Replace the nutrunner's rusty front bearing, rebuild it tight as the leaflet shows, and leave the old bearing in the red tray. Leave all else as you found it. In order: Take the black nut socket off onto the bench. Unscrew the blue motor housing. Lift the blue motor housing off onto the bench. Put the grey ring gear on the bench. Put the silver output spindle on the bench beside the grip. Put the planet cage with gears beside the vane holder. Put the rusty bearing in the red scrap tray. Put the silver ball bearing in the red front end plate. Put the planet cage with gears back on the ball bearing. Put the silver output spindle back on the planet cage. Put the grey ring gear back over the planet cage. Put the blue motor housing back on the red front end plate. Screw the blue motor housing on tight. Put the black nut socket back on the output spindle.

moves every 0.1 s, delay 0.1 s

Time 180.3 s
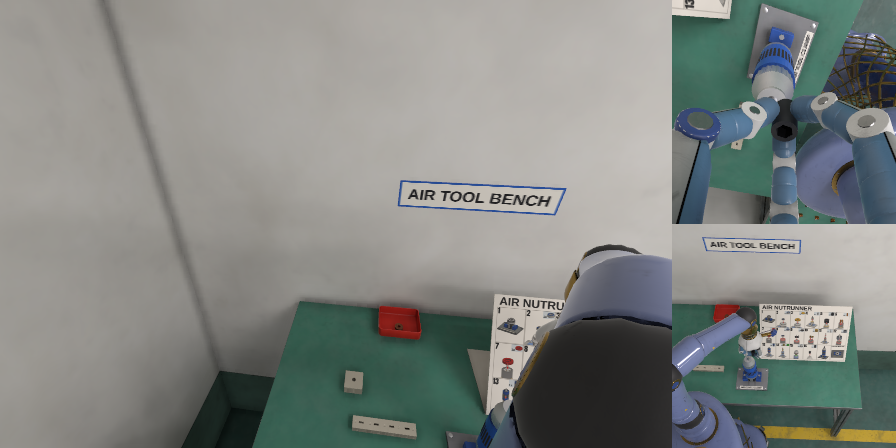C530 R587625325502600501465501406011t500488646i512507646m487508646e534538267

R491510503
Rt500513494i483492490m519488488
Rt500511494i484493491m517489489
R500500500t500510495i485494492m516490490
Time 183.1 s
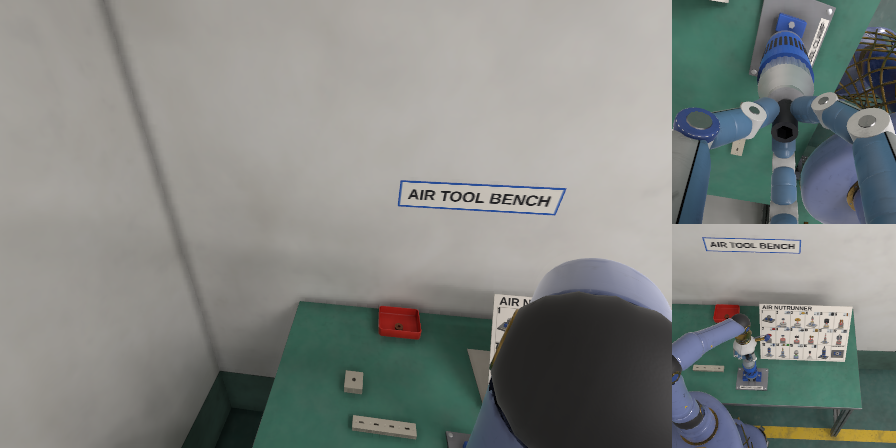C530 R582637328501600501465501406011t500488645i512507646m487507646e534538274

R500500501
R499498501
R500497501
R500497500
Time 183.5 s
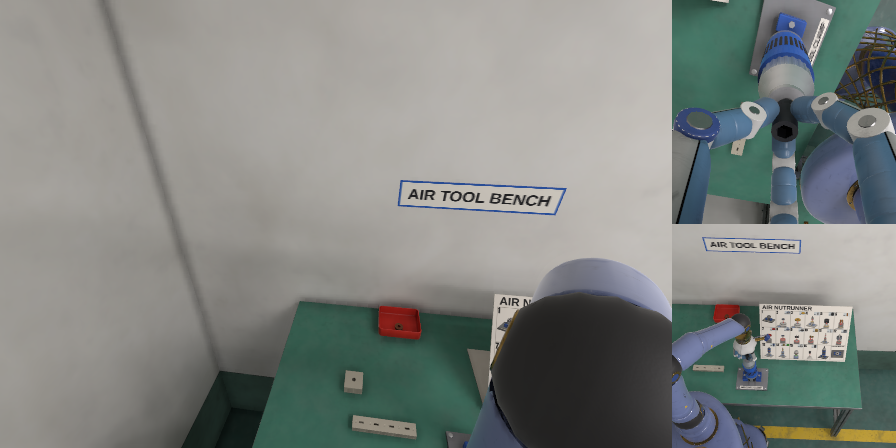C530 R582637328501600501465501406011t500487646i512507646m487507646e534538273

R500497500
hold
hold
R500499501t500508496i489495494m512493493
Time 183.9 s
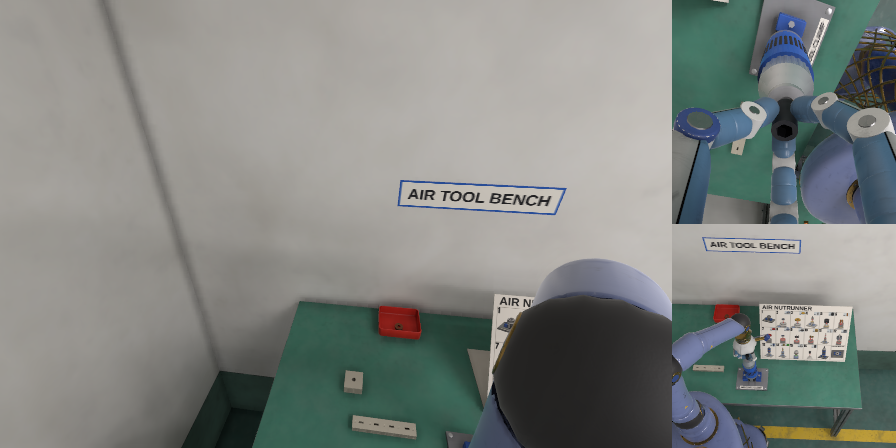C530 R582637328501600501465501406012t500487646i512507646m487507646e534538273

Rt500499500i499500500m501500500
R500499500i501500500m499500500
R500498500t500498500i501500500m499500500
R500491500t500498499i501501499m499500499
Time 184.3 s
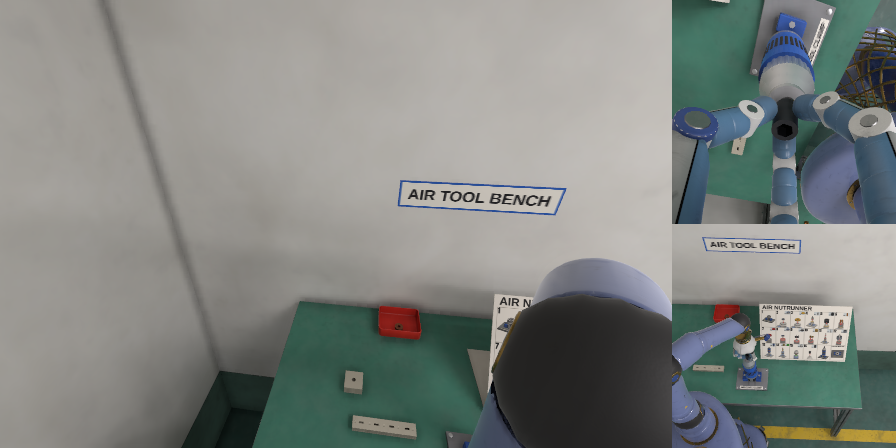C530 R582637328501600501465501406016t500486646i514508647m485508647e534538273

R500481499t500497499i502501499m498501499
R499471498t500491500i508505499m493504499
R499465495t500486501i512507500m488507500
R498466487t500482501i515509501m485509501
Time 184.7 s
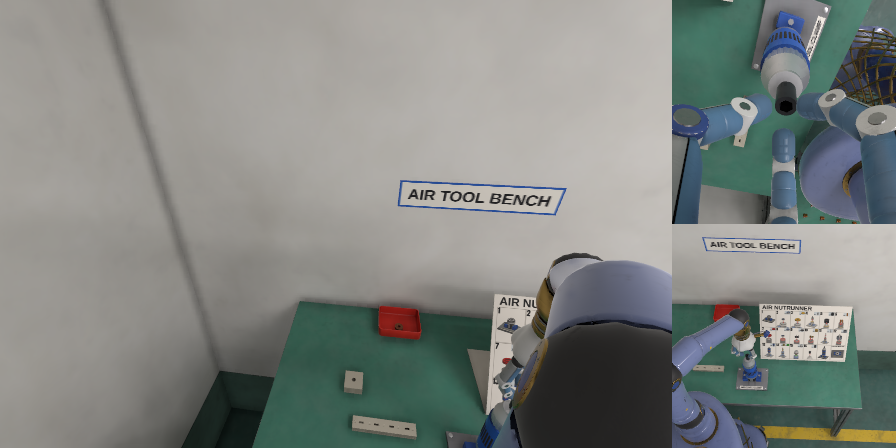C530 R582628327501600501465501406026t500479646i518511645m482510646e534538268

R497469479t500482501i516509501m484510501
R497478476t500486500m488507500
R496488479i507504500
R497496487
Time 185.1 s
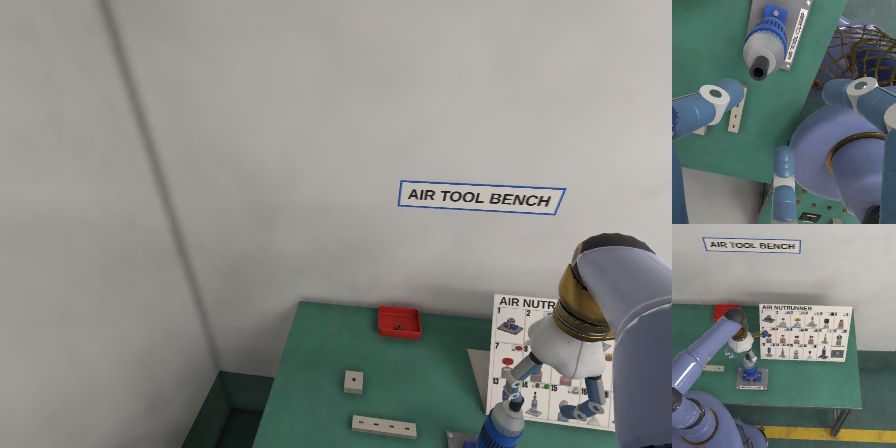C530 R581617321501600501465502406062t500460647i534519646m466520647e535539254

Ri502501500
hold
hold
hold
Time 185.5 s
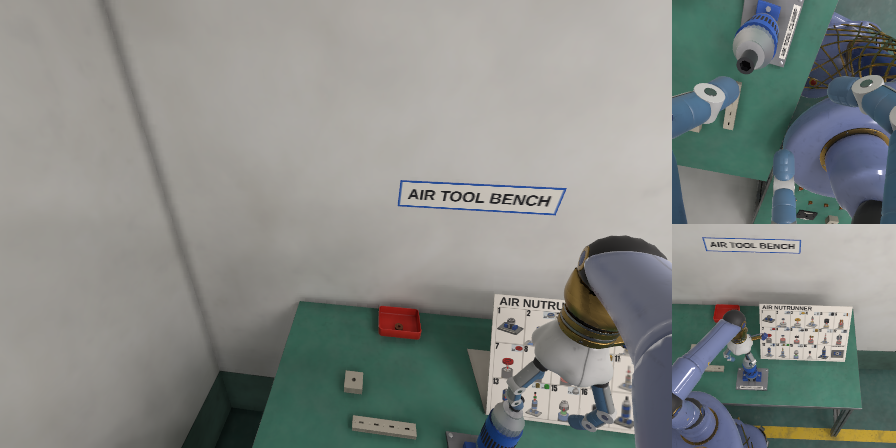C530 R580616317501600501465501406069t500457646i537521646m463521646e535539250

hold
hold
hold
hold
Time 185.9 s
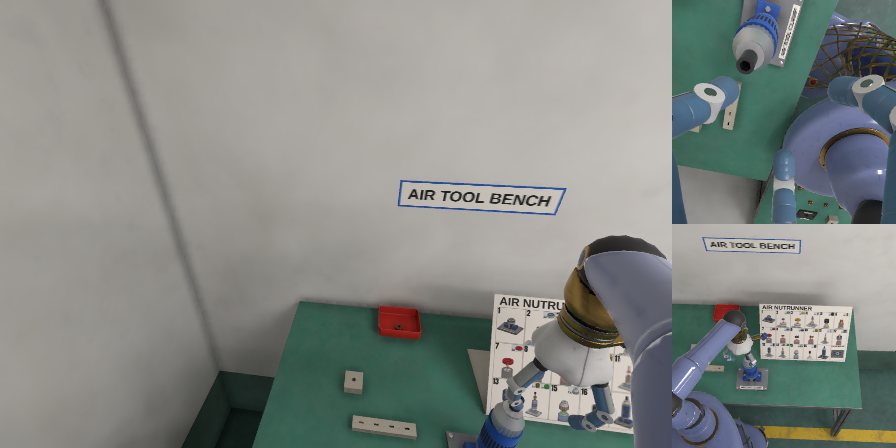C530 R580616317501600501465501406070t500457646i537521646m463521646e535539250

hold
hold
hold
hold
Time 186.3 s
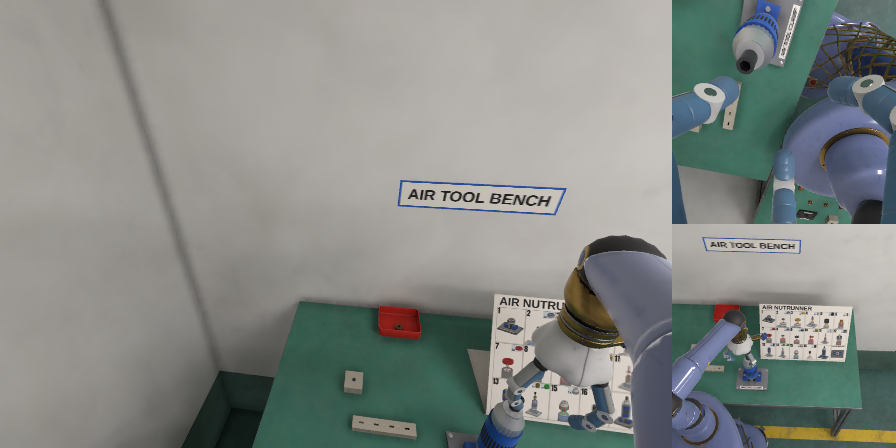C530 R580616317501600501465501406070t500457646i537521646m463521646e535539250

done
